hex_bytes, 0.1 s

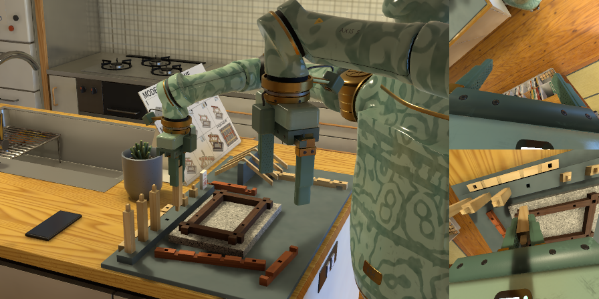R -107 579 1371, -1 100 0, 40 1 92, 17. L 87 353 837, 0 100 0, 35 0 -94, 110. Base. Camera 732, 0 34 94, 100 -1 0

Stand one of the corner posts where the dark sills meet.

78A7C8812800800800FF2800800800800800800000800800800
